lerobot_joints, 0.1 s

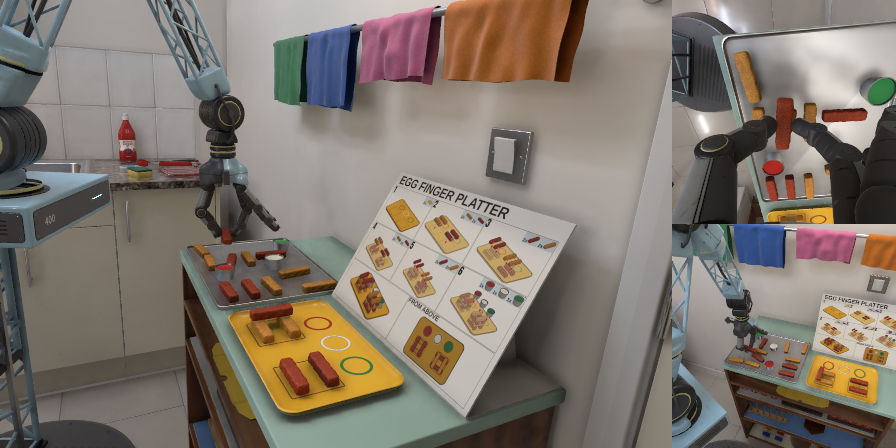R joints -4 19 19 136 -15 25 20, 474 158 945, 2 0 -100, 96 27 2, 17, tips 0 -21 176, 30 119 162, 0 19 179, -30 117 164. Torso joints 518. Camera 673 -961 1277, 6 96 -27, 100 -5 5
{"j1.pos": -3.6, "j2.pos": 19.3, "j3.pos": 19.3, "j4.pos": 136.0, "j5.pos": -15.4, "j6.pos": 25.1, "j7.pos": 20.1, "grip.pos": 11, "thumb_x.pos": 0.0, "thumb_y.pos": -20.7, "thumb_z.pos": 176.0, "index_x.pos": 30.3, "index_y.pos": 119.5, "index_z.pos": 161.7, "middle_x.pos": 0.0, "middle_y.pos": 19.3, "middle_z.pos": 178.9, "ring_x.pos": -30.3, "ring_y.pos": 116.9, "ring_z.pos": 163.7, "t1.pos": 518.3}

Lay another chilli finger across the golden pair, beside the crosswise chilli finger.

{"j1.pos": 1.2, "j2.pos": 19.5, "j3.pos": 15.2, "j4.pos": 135.1, "j5.pos": -12.6, "j6.pos": 25.3, "j7.pos": 22.0, "grip.pos": 1, "thumb_x.pos": 0.0, "thumb_y.pos": -17.7, "thumb_z.pos": 175.6, "index_x.pos": 30.3, "index_y.pos": 122.2, "index_z.pos": 158.4, "middle_x.pos": 0.0, "middle_y.pos": 15.3, "middle_z.pos": 177.8, "ring_x.pos": -30.3, "ring_y.pos": 122.8, "ring_z.pos": 158.3, "t1.pos": 518.3}
